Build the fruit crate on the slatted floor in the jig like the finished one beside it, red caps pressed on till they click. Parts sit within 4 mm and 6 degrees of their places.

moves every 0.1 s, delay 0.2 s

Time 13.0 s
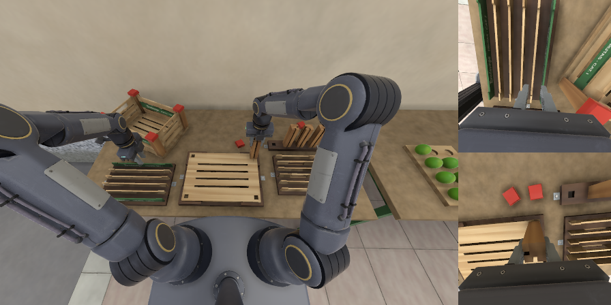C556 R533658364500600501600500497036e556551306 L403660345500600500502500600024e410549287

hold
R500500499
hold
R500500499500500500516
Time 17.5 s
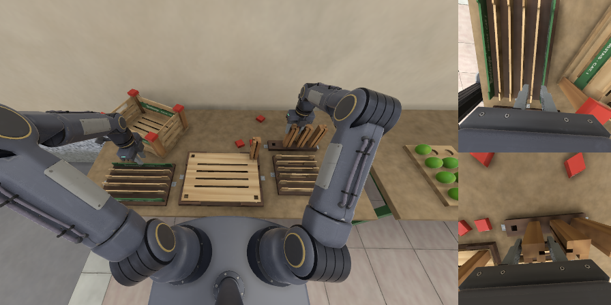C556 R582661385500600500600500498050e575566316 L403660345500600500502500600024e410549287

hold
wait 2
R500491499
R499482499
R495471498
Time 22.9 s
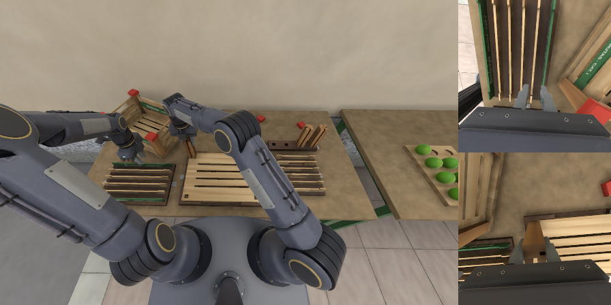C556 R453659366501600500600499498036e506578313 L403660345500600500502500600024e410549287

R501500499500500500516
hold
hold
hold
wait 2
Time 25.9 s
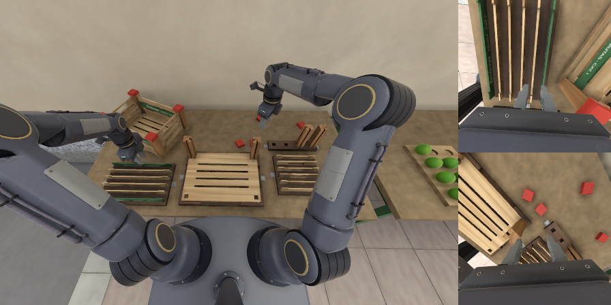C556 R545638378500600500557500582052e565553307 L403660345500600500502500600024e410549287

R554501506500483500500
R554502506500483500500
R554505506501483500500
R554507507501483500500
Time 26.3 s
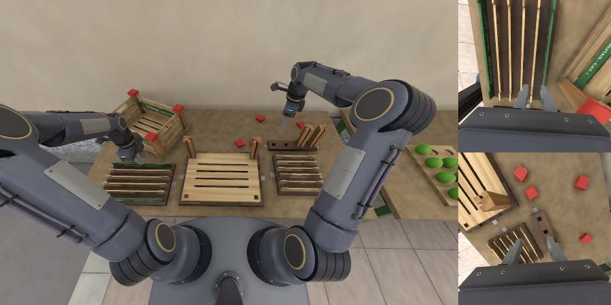C556 R567638381499600500536501593052e575556306 L403660345500600500502500600024e410549287

R551508506500484500500
R547509505500486499500
R538508504500488499500
R528508503500491500500
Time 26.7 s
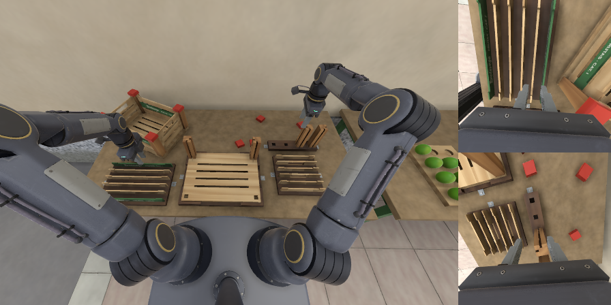C556 R589641384499600500514500599052e584561308 L403660345500600500502500600024e410549287

R516506502501495500500
R507504500
R502502499
R500500499500500500500
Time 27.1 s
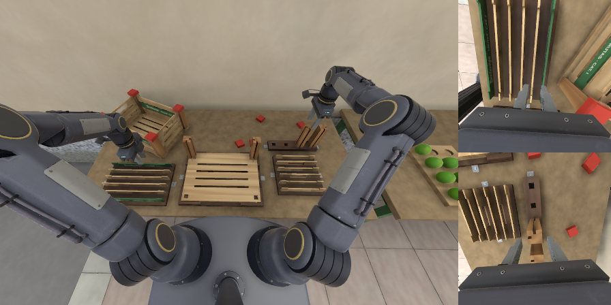C556 R600645385500600500503500600052e589566309 L403660345500600500502500600024e410549287

hold
hold
hold
hold
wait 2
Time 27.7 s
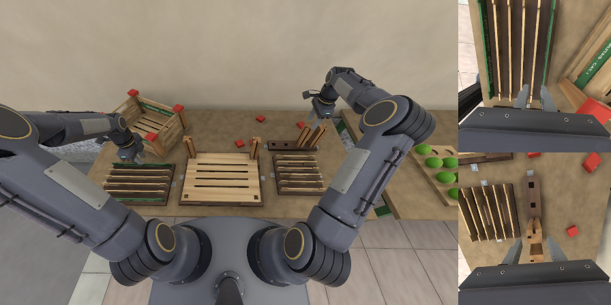C556 R600645385500600500502500600052e589567310 L403660345500600500502500600024e410549287

hold
R500508498
R500517499
R500528499
R500534499
R500529499
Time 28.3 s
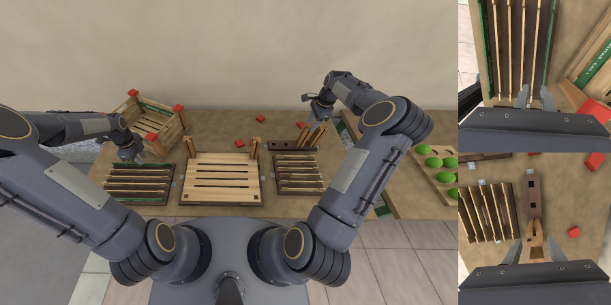C556 R600650385500600500502500600052e589568310 L403660345500600500502500600024e410549287

R500518499500500500472
R500507499
R500503499
R500501499
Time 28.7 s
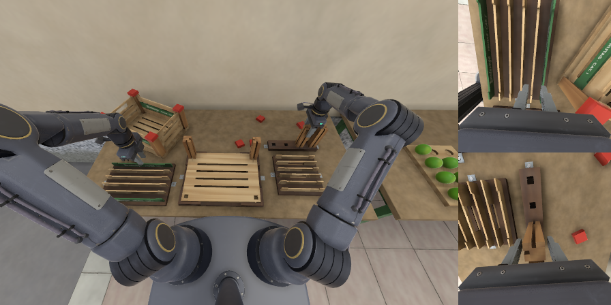C556 R600660385500600500502500600052e590572313 L403660345500600500502500600024e410549287

hold
hold
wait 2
R500492499
R500483498
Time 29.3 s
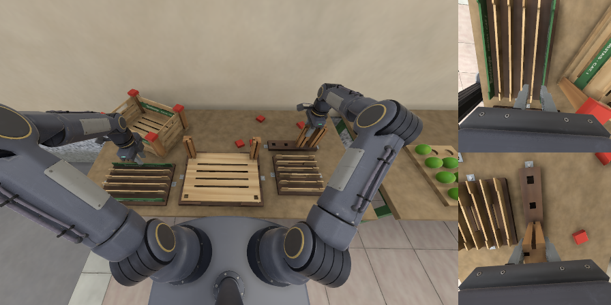C556 R600661385500600500502500600036e591572313 L403660345500600500502500600024e410549287

R497470496500502500500
R493464492500504500500
R486471484500509500500
R479483475500514500500
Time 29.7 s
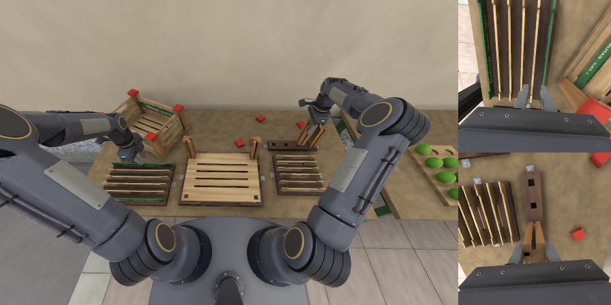C556 R599653384500600500505500600036e590569311 L403660345500600500502500600024e410549286

R474493469500517500500
R472497467500519500500
R470499466500520500500
R471499466499520500500
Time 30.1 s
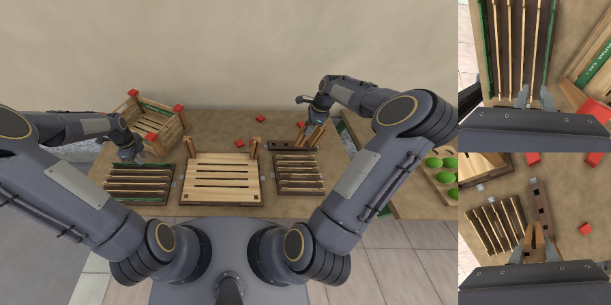C556 R590646374500600500525500597036e587558303 L403660345500600500502500600024e410549287

R470499465499520500500
R471499466500519500500
R471499466500519500500
R472499466500519500500
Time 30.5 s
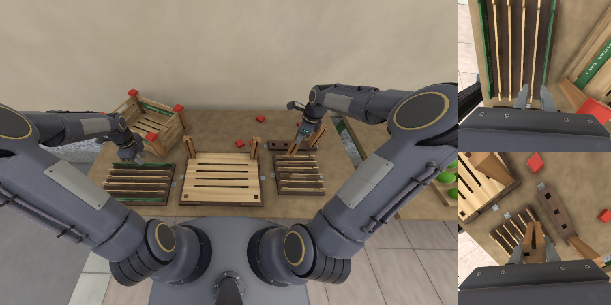C556 R577647360500600500552500585036e582549293 L403660345500600500502500600024e410549287

R471499466500520501500
R470499465500520501500
R470499465499520500500
R471500466499520500500
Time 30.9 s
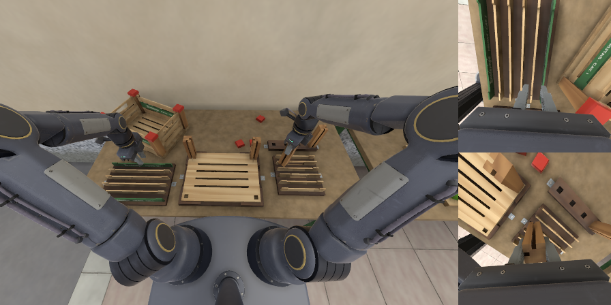C556 R565646346500600501574500567036e578543284 L403660345500600500502500600024e410549287

R471501467500520500500
R472501466500520500500
R471501466500520500500
R472501466500519501500
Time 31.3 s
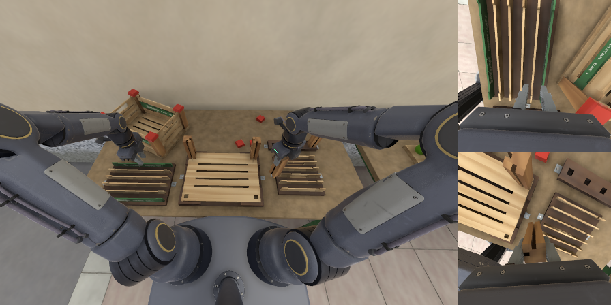C556 R552647332500600500590499543036e575539277 L403660345500600500502500600024e410549287

R471502466500519501500
R473502467499519500500
R476504472499517500500
R481506477500514501500
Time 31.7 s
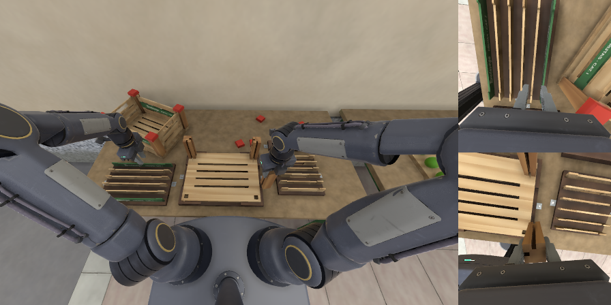C556 R540648318500600501599500517036e573537271 L403660345500600500502500600024e410549287

R487508484500509501500
R493510490500505500500
R497509496
R500506499500501500500
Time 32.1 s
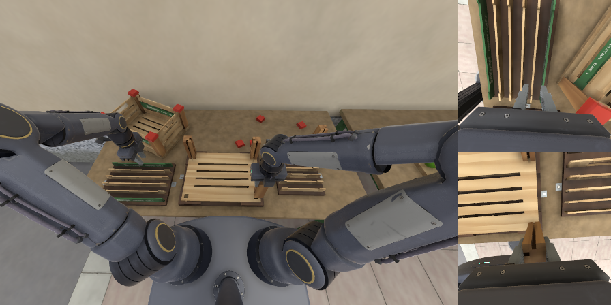C556 R532651310500600500600500499036e571536270 L403660345500600500502500600024e410549287

hold
R501500499
hold
hold
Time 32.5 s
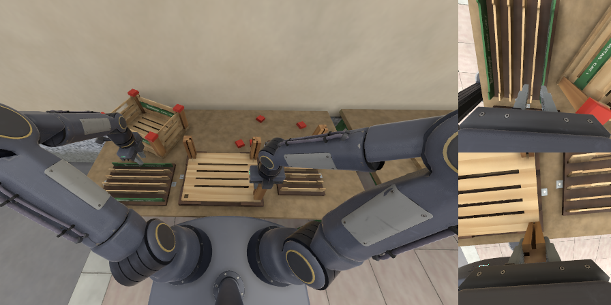C556 R532653309500600500600500498036e569536273 L403660345500600500502500600024e410549287

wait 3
R500500499
R500502499501500501500
R500504499
R500505498
R500506499
R501506499
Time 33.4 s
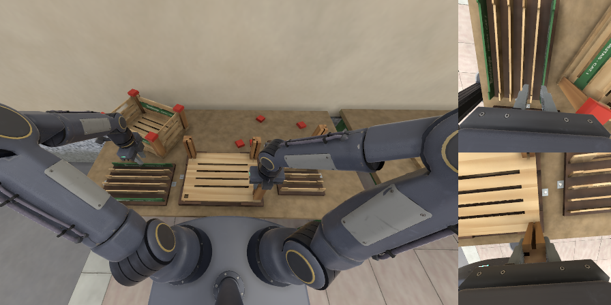C556 R532654309499600501600501498036e569536274 L403660345500600500502500600024e410549287

R501505499
R501505499
R501505499
R500505499
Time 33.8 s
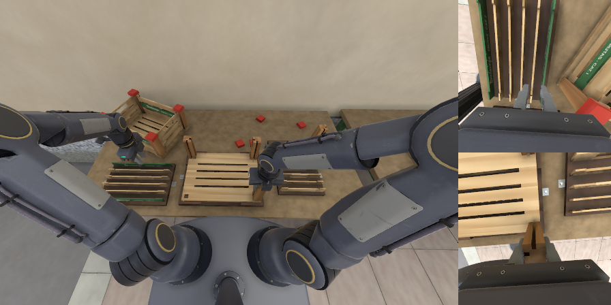C556 R532657309499600501600501498036e568537276 L403660345500600500502500600024e410549287

R500503499
hold
hold
R501500499500500500516
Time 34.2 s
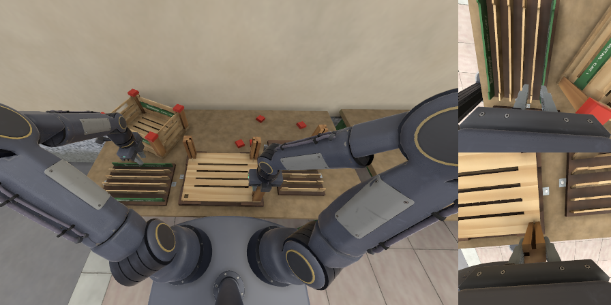C556 R532659309500600501600500498036e566537278 L403660345500600500502500600024e410549287

hold
hold
hold
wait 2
R500496499
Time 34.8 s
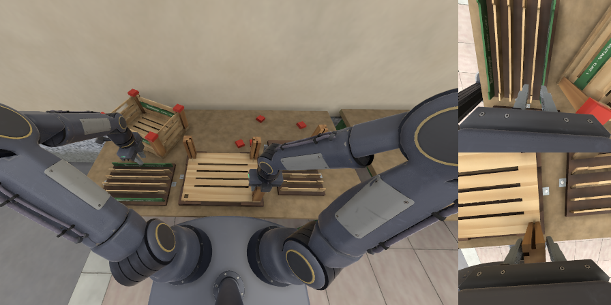C556 R532659309499600501600501498052e566537278 L403660345500600500502500600024e410549287

R500489499
R501478500
R503467502
R510466507
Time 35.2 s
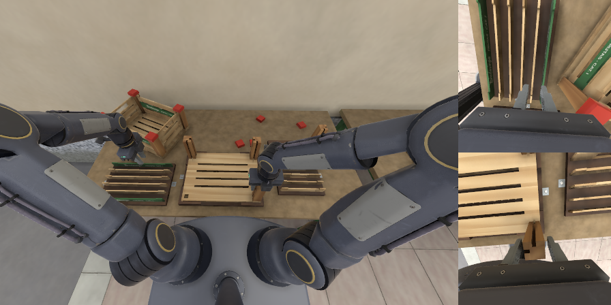C556 R532656309500600501600500498052e567537276 L403661345500600500502500600024e410549287

R520473516
R530485525
R536494532
R540499534
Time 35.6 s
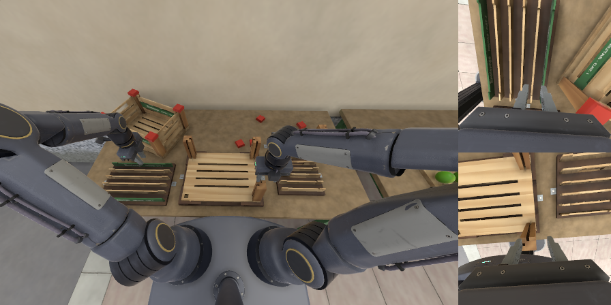C556 R537644315499600501600501498052e574536266 L403660345500600500502500600024e410549287

R541500535
R541500535
R541500535
R541499535
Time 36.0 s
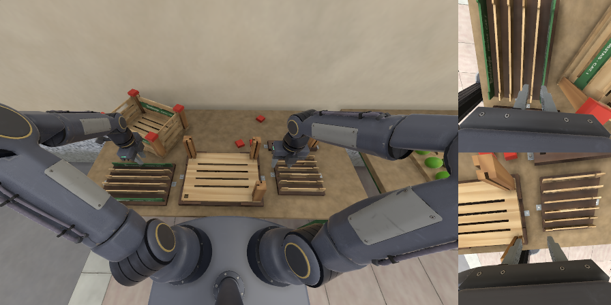C556 R554643329499600500600501498052e575537269 L403660345500600500502500600024e410549287

R541499535
R541500536
R539500535
R541500535
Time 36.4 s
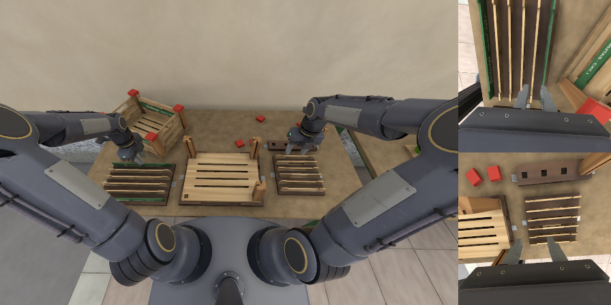C556 R571643344499600500600501498052e576540278 L403660345500600500502500600024e410549287

R540499534
R540499535
R539500535
R540500535
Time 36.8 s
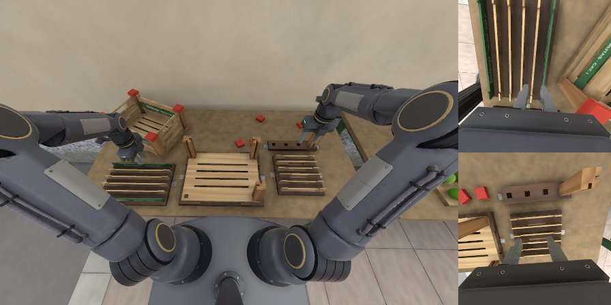C556 R588643359499600500600501498052e579546289 L403660345500600500502500600024e410549287

R541499535
R538499533
R536500532
R530502526500500499500
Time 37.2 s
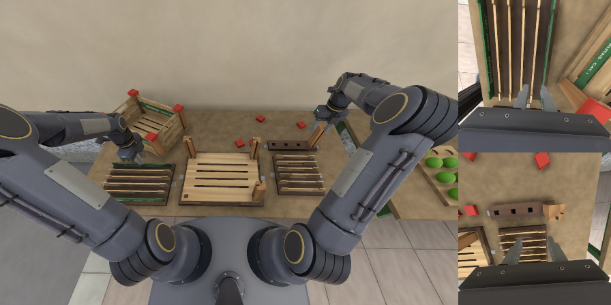C556 R605643374499600500600501498052e583556302 L403660345500600500502500600024e410549287

R521503518
R512503510
R505502504
R501501501
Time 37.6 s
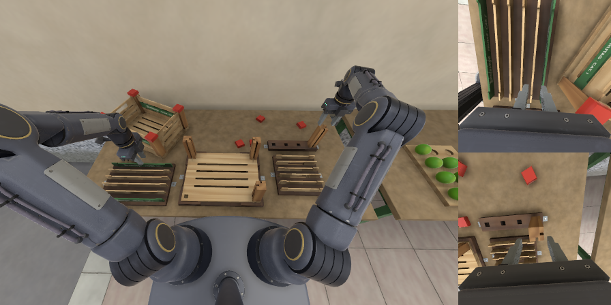C556 R616644384500600499600500498052e587569312 L403660345500600500502500600024e410549286

hold
hold
hold
hold
hold
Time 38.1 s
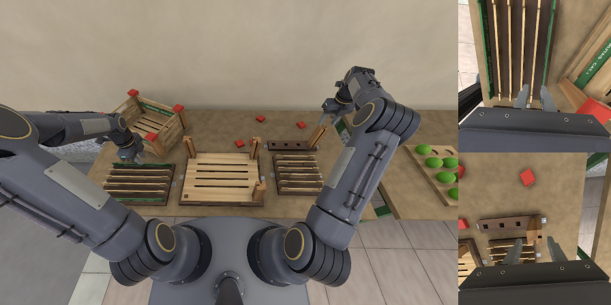C556 R617645385500600500600500498052e588571314 L403660345500600500502500600024e410549287

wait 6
R499507498
R499516498
R500528498
R501534499
R500529499
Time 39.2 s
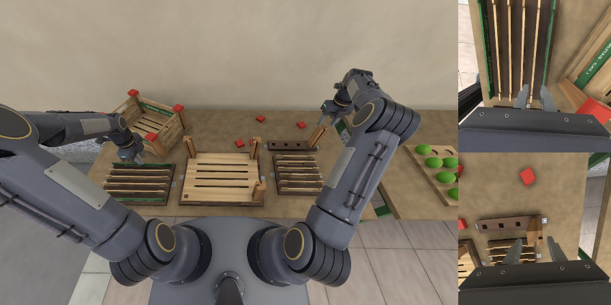C556 R617648385500600500600500498052e588571314 L403660345500600500502500600024e410549287

R500518499500500500472
R500508498
R500503499
hold
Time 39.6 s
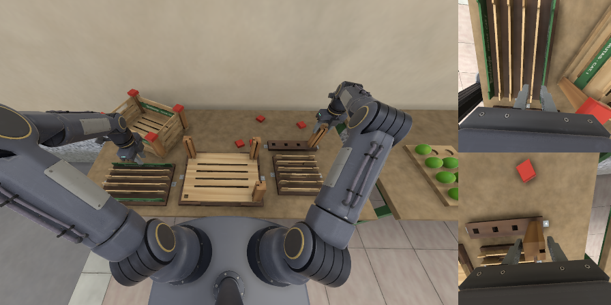C556 R617660385500600500600500498052e589575316 L403660345500600500502500600024e410549287

hold
hold
hold
hold
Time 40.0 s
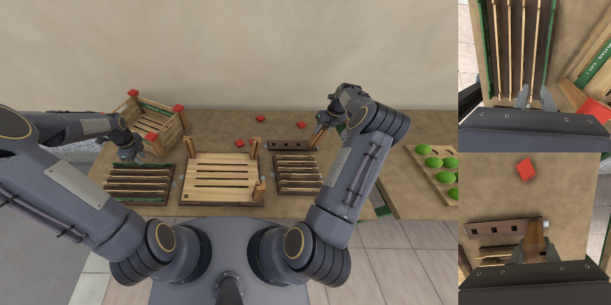C556 R617661385500600500600500498036e589576316 L403660345500600500502500600024e410549287

R500492499
R499483498
R496471497501499500500
R491465494501498500500
R479470489500494500500
R466482484499491500500
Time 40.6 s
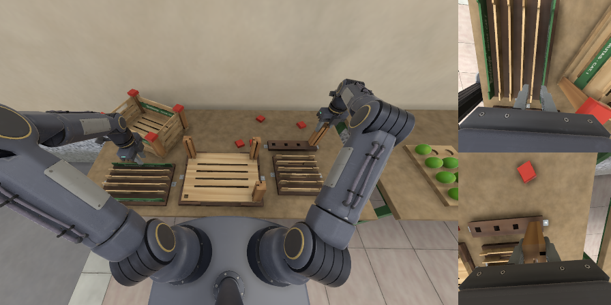C556 R616655384500600500600500498036e588573314 L403660345500600500502500600024e410549286

R456492480500488500500
R452497477500487500500
R450499476500487501500
R450499476500486501500
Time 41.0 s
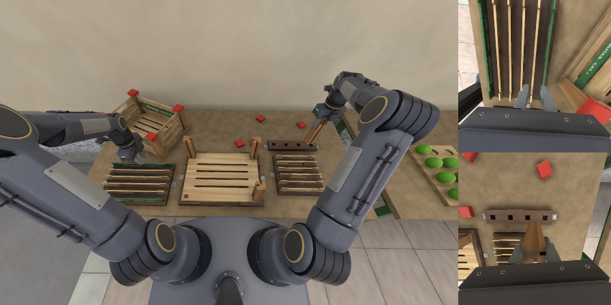C556 R604647379500600500599500510036e584561307 L403660345500600500502500600024e410549287

R451498477500486500500
R450498477499486500500
R451499477499487500500
R450500476500487501500
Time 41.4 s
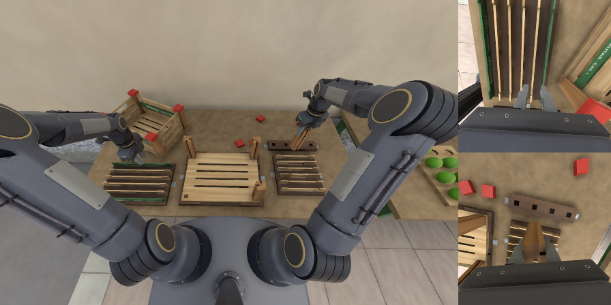C556 R582646369500600501595500530036e578551299 L403660345500600500502500600024e410549287

R451499477500487501500
R450499476500486500500
R451499476500486500500
R451499477500486500500
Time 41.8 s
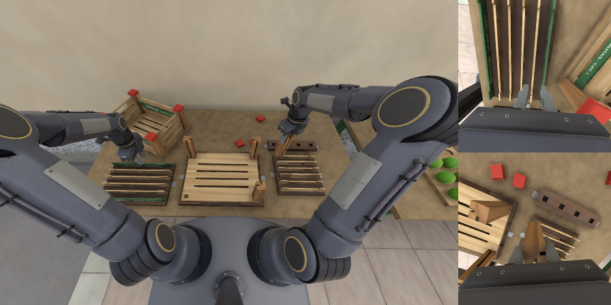C556 R561646360500600500588500548036e574546294 L403660345500600500502500600024e410549287

R452500477500487500500
R451500477500487500500
R451500477499487501500
R451500477499486501500
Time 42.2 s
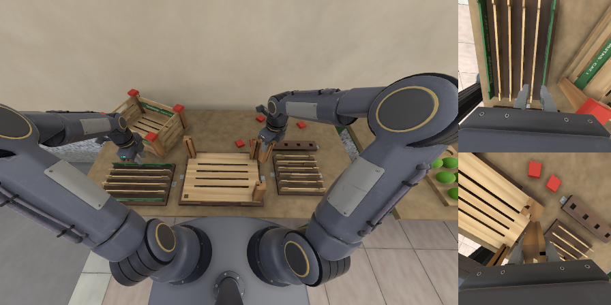C556 R540647350501600500576499565036e568543292 L403660345500600500502500600024e410549287

R450501476500486501500
R451500477500487500500
R451500476500486500500
R452500476500486500500
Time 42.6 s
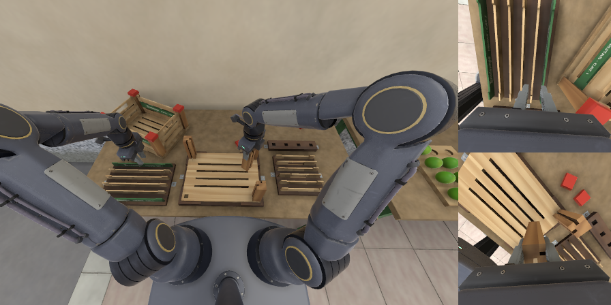C556 R519647341500600500562500579036e561543293 L403660345500600500502500600024e410549287

R452500476500487501500
R450500476500486501500
R450500477500486501500
R451500477500487500500
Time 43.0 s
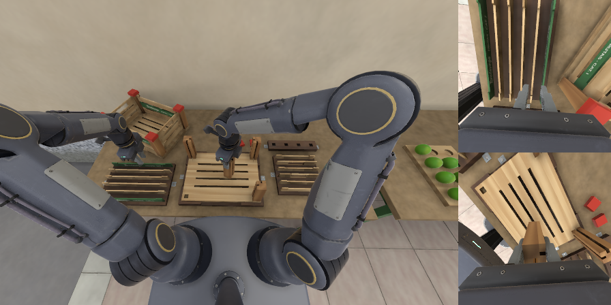C556 R498647332500600500545500589036e551543295 L403661345500600500502500600024e410549287

R451500477500487500500
R452500477500486501500
R453501477500486501500
R455501478500487501500
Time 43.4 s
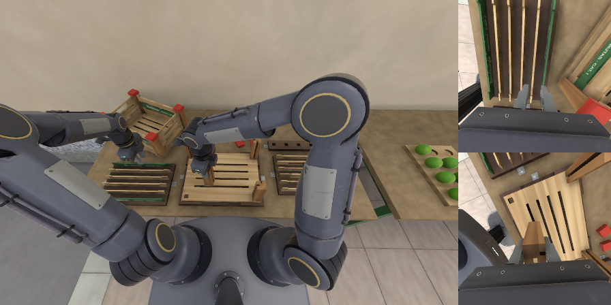C556 R477648322501600500526500597036e537546297 L403661345500600500502500600024e410549287

R462503482500490501500
R470505485500492500500
R481508490500495500500
R490509494500497501500
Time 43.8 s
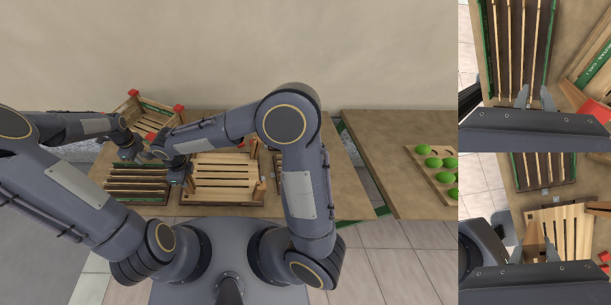C556 R458649314500600500508500600036e524551298 L403661345500600500502500600024e410549287

R497508497
R500505498
R501502499
hold
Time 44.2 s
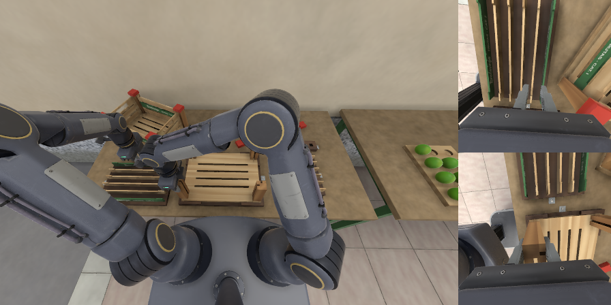C556 R452653311500600499502501600036e518554299 L403661345500600500502500600024e410549287

hold
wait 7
R502499499
hold
hold
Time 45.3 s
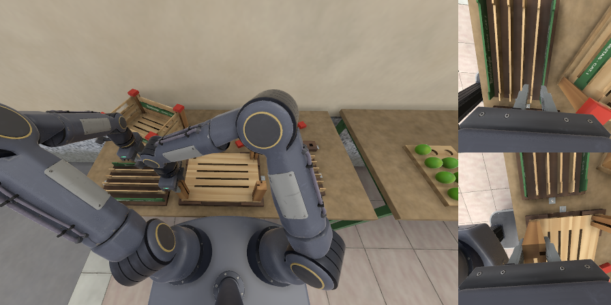C556 R452653311500600499503501600036e518554299 L403661345500600500502500600024e410549287

hold
R501500499
R501503499501500499500
R501505500
R501505499
R501505499
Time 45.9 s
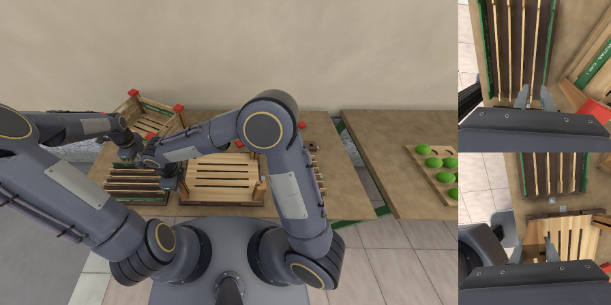C556 R452654311500600500503500600036e518554299 L403661345500600500502500600024e410549287

R501505499
R501505499
R501505499
R501505499
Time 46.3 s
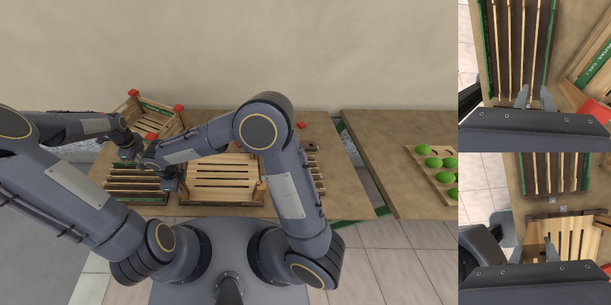C556 R452656311501600500503500600036e516555299 L403661345500600500502500600024e410549287

R501504499
R501503499
hold
hold
